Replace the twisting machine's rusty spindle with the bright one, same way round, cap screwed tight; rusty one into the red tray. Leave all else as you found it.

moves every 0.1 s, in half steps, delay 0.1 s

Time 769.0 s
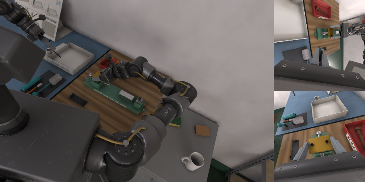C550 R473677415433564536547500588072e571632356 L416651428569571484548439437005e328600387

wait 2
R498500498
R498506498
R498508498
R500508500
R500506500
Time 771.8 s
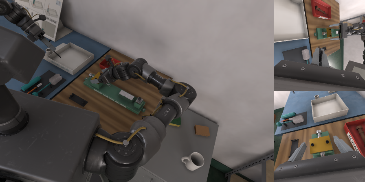C550 R473677415432564536547500588093e572633355 L417652427568572484549440437005e329599388

R553460473 L559506482507500520500
R579468460 L583510474509502530500
R604476447 L603512469511502538500e613446547
R612488441 L615512465511502544500
R606492445 L619512463513502546500
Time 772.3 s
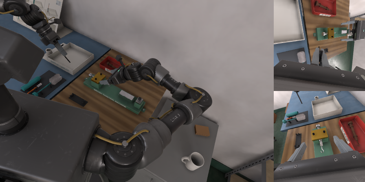C550 R491670405433564537548500588093e586628341 L436654422548587489561458433005e349590396

R581494456 L617512463513502546500
R555496470 L617512465513502546500
R530498485 L611512467511502544500e704450494
R514498492 L603512469511502540500e697456474
L589516473509502532500e671462461
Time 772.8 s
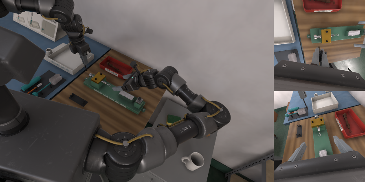C550 R504670398432564536547500588093e594627329 L463657413513599497569489429005e395578398

L567522478507502524500e633478460
R498500500 L540524487504502516500
L518526495
L504522500
L500518500
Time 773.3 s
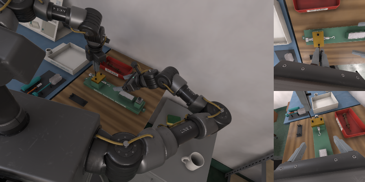C550 R504670398432564536547500588093e594626328 L472663410501600500569500428005e414577393

hold
L500504498
hold
hold
hold
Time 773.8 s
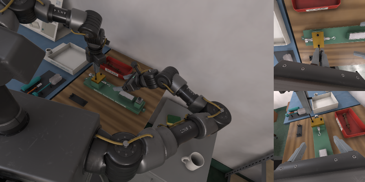C550 R504670398432564536547500588093e594626328 L472664410501600500569499428005e414578393

L498504500502504502500
L500510500502508502500
L500510500
L500510500500506500500
L500508500500514500500
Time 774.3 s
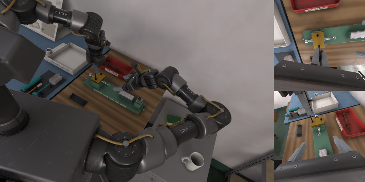C550 R504670398432564536547500588093e594626328 L472666410500600501566501425005e415578393

L500508498500530500500
L500504498500552500500
L500502498500572500500
L500500496500598502500e508476484
L500500494500618502500
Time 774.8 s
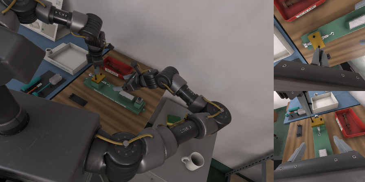C550 R504670398432564536547500588093e594627328 L473667410501600500525500403005e415577392

L498500494500630502500
L496500494500632500500e511466478
L496500494500632500500
L494500496502632500500
R500500500 L494500496502634502500e506482486
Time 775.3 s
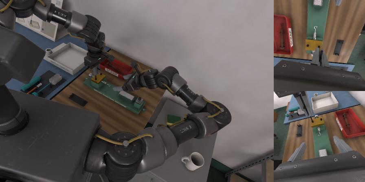C550 R504669398432564536547500588093e594626328 L472667408501600500428500431005e417569387

L492500498502634502500e502492494
L492500500500632502500e500492494
L492500502500634500500e496496498
L492500504500634500500e498496498
L494500504502634500500e498498500
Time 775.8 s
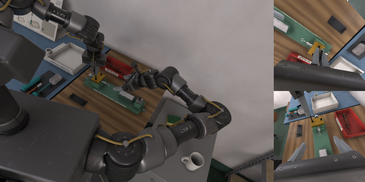C550 R504670398432564536547500588093e594627328 L471667408500600500405500532005e417568386

L494500506500634500500e498498500
L496500506500634500500e498502502
L496500508500634500500e498500502
L498500508502636500500e500502502
L500500508502634500500e500502502
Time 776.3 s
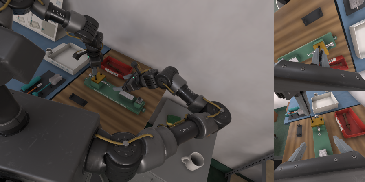C550 R504669398432564536547500588093e594626328 L470667409499600500485500599005e417568387

L502500508500632500500e502502500
L502500506500632500500e502502500
L504500506500634500500e502504502
L504500504500634500500e502506502
L506500504500630500500
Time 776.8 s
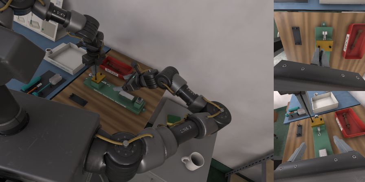C550 R504669398432564536547500588093e594626328 L470667410499600501581500559005e417569387

L504500502500608500500
L504500500500582500500
L502494500500538500500
L500490500500498500500
L496488500500450500500
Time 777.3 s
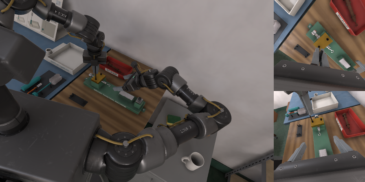C550 R504670398432564536547500588093e594626328 L471666411500600501600500510005e419567385

L494492498500418500500
L494498496500390500500
L496502496500376500500
L496502496502370500500
L496500496500368500500
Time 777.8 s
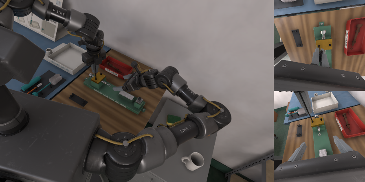C550 R504670398432564536547500588093e594626328 L470666410499600500558500582005e415571389

L498498494500370500500
L498500494500370500500
L500500492502368500500e492522514
L500500494502368500500e496520512
L502500494500368500500e498514508
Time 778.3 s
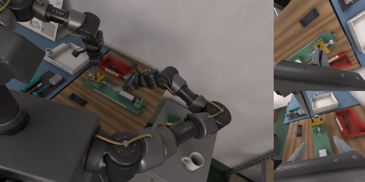C550 R504670398432564536547500588093e594627328 L470666409499600500456499590005e413577393

L504500494500370500500e500512506
L506500496500368500500e504506502
L506500496500368500500e504504500
L506500498500368500500e504500498
L506500498500368500500e504502498
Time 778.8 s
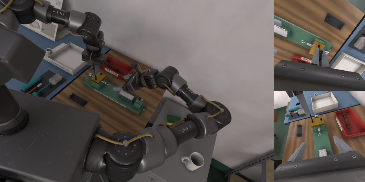C550 R504670398432564536547500588093e594626328 L471666408500600500400500504005e413579394

L506498502502368500500e506498496
L506500502502368500500e504500498
L506500504500368500500e504500498
L504500504500368500500e502506502
L502500506500368500500e502504500
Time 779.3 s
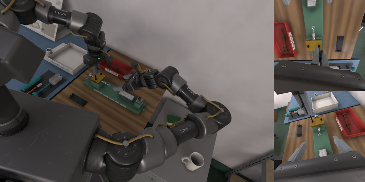C550 R504670398432564536547500588093e594626328 L472666409500600500449500414005e414579394

L502500506500368500500e502500500
L500500506500368498500e500500500
L498498506502372500500e496498500
L496500506500388500500e500500500
L498498504500414500500
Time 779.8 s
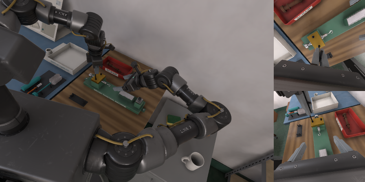C550 R504670398432564536547500588093e594626328 L472666410500600501548501412005e415579394

L498500502500450500500
hold
L500500500500496500500
hold
hold
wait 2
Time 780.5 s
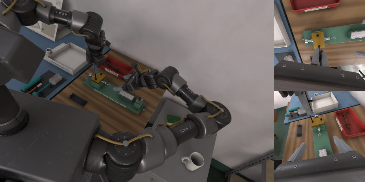C550 R504670398432564536547500588093e594626328 L472666410500600501566501425005e415580394

L500502498500502498500
L500506498500512498500
L500508498500528498500
L500506498500552500500
L502504496500572500500
L502502494500598502500
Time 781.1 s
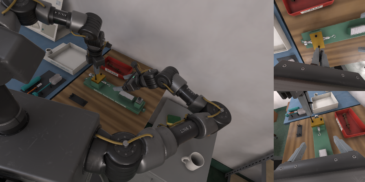C550 R504670398432564536547500588093e594626328 L472667410501600500547500412005e414579394

L500500494500618502500e511472482
L500500494500632500500
L498500494500634500500e507464478
L496500494502634500500
L496500494502632500500
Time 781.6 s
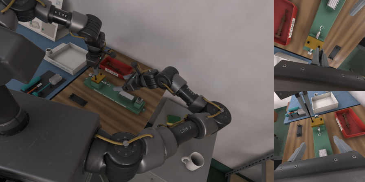C550 R504670398432564536547500588093e594626328 L473667408501600499453500412005e416573390

L494500496502632500500
L494500498500632500500
L494500500500634500500e502482488
L494500500502632500500e500492496
L494500502502632500500e496500502
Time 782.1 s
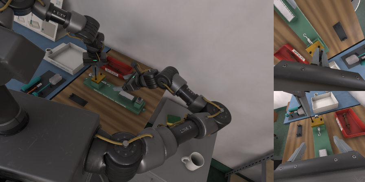C550 R504669398432564536547500588093e594626328 L471667408500600499400500500005e417568386

L494500504502632500500
L494500506500632500500e496498500
L496500506500634500500e496500502
L498500506500634500500e496502502
L498500506500634500500e498502502
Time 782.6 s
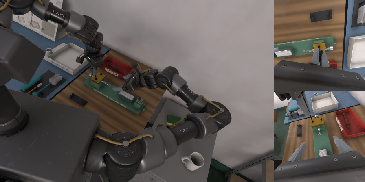C550 R504669398432564536547500588093e594626328 L470667408499600500453500588005e417568387

L500500506500634498500e496504504
L502500506500632500500e496506506
L504500506500634500500e500502502
L504500506500634500500e502502500
L506500504500634500500e500504502
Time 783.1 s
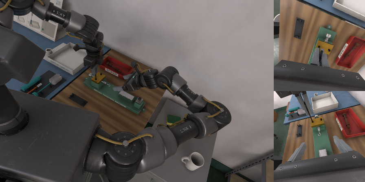C550 R504669398432564536547500588093e594626328 L470667410499600501556500583005e417568387

L506500502500632500500
L506500502500612500500
L504500500500582500500
L502494500500538500500
L500490500500496500500
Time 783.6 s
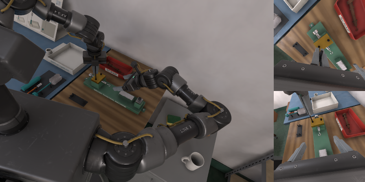C550 R504669398432564536547500588093e594626328 L471667411500600501600500509005e419567385

L498488500498452498500
L496492498500418498500
L492498498500392500500
L494502496500376500500
L496500496498370500500
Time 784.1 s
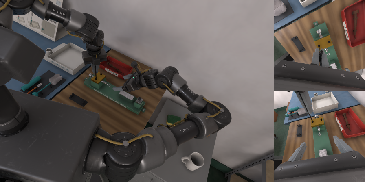C550 R504669398433564536547500588093e594626328 L470666410500600501581500559005e415570388

L496500494500370500500
L496500494500370500500
L498500494500368500500
L500500492500366500500e494520512
L502500492500368500500e496518510
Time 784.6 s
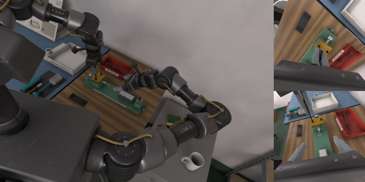C550 R504670398432564536547500588093e594626328 L470666409500600500487500599005e412576393

L502500494500368500500e498520510
L504500496500370500500e500514506
L504500496500368500500e502508502
L506500496500370500500e506500498
L508498498500368500500e504500498
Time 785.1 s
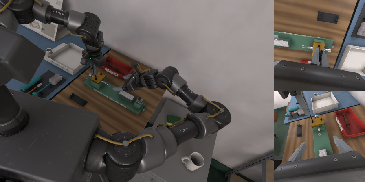C550 R504670398433564536547500588093e594627328 L470666408500600500407500536005e412579394

L508498500500368500500e506500498
L506500502500368500500e504502500
L506500502500368500500e504504500
L504500504500368500500e504500498
L504500504500368500500e502504500
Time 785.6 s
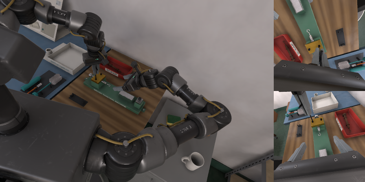C550 R504670398432564536547500588093e594627328 L472666408500600500424500435005e414579394

L502500506500366500500e502498498
L502500504500368498500e500500500
L500498506500368498500e502496498
L500498506500372500500e500500500
L498500506498390500500e500500500
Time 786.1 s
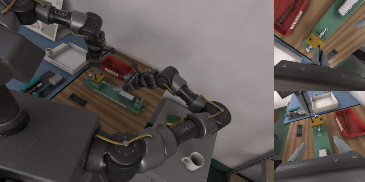C550 R504670398432564536547500588093e594626328 L473666409501600501522500402005e414579394

L498500504498416500500
L498500502500450500500
hold
hold
L498500498500500500500
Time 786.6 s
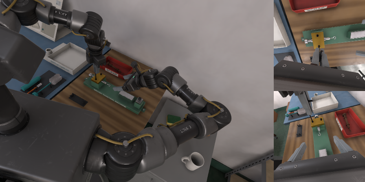C550 R504670398432564536547500588093e594626328 L472666410500600500566500425005e414580394

hold
hold
L500502500
L500506500500502500500
L502508500500514500500
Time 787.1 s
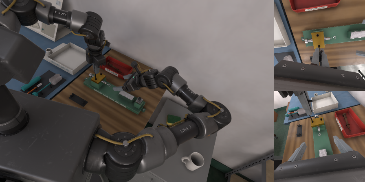C550 R504670398432564536547500588093e594626328 L472666410500600500566500425005e414580394

L502508500500528500500
L500506498500552500500e504490494
L500502496500572500500
L500500494500598500500
L500500494500618500500e509470482
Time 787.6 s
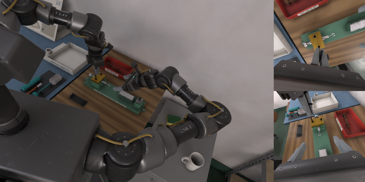C550 R504670398432564536547500588093e594626328 L473667410501600500534500406005e415578393

L498500494500630500500
L498500494502634500500
L496500494502632500500
L496500496502632500500e513468476
L494500496502634500500
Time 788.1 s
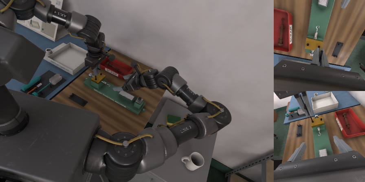C550 R504669398432564536547500588093e594626328 L472667408501600500436500424005e416571389

L494500498502634500500e508478484
L494500500502632502500e502492494
L494500502500632502500
L494500502500632500500e496498500
L494500504500634498500e492500504
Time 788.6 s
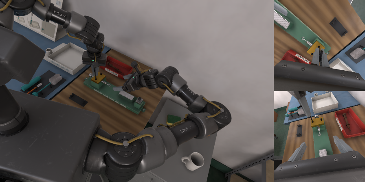C550 R504670398432564536547500588093e594626328 L471667408500600499402500521005e417568386

L494500504502634498500e492502506
L496500506500636500500e496500502
L498500506502634500500e496504504
L498500508500632500500
L500502508500632498500e498500500
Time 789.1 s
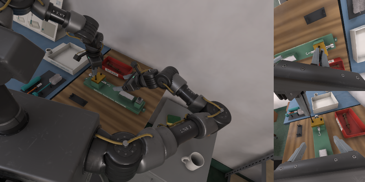C550 R504670398432564536547500588093e594626328 L470667409499600500474500596005e417568387

L502502508500634498500e498504504
L504502506502634500500e500506504
L504500506500634500500e502502500
L506502504500634500500e502504500
L506502502500630500500
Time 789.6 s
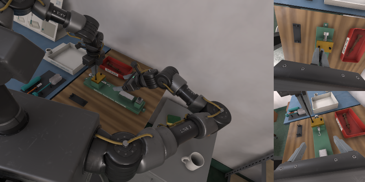C550 R504670398432564536547500588093e594627328 L470667410500600500573500568005e417569387

L506502502500610500500
L504500500500582500500
L502496500500538500500
L500490500500498500500
L498490498500452500500
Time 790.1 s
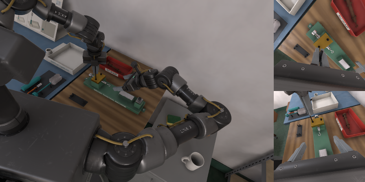C550 R504670398432564536547500588093e594627328 L471667411500600501600500508005e419567385

L496492498500416498500
L494498496500390498500
L494500498500378500500
L494500496498372500500
L496500496500370500500
